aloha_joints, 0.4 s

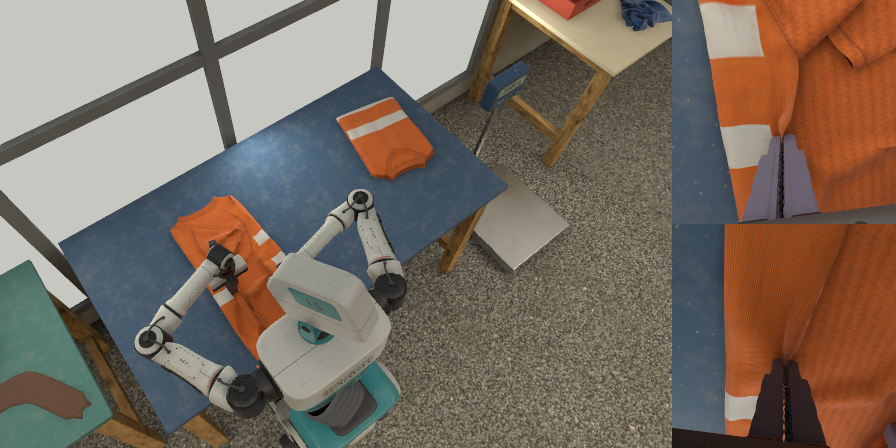R joints 86 27 -91 130 -112 94 -77, 364 -66 32, 31 0 -95, -1 100 0, 3. L joints 82 28 -82 101 -96 96 74, 437 88 31, 0 0 -100, 1 -100 0, 3. Torso joints 277. Base. Camera -280 251 1684, 38 -32 -87, -60 -80 3
[1.425, 0.483, -1.429, 1.768, -1.679, 1.669, 1.284, 0.02, 1.500, 0.465, -1.596, 2.274, -1.963, 1.643, -1.350, 0.02, 0.277, 0.000, 0.000, 0.000]

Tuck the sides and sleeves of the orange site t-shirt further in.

[1.427, 0.477, -1.428, 1.765, -1.678, 1.670, 1.286, 0.00, 1.503, 0.456, -1.592, 2.270, -1.959, 1.646, -1.346, 0.00, 0.277, 0.000, 0.000, 0.000]
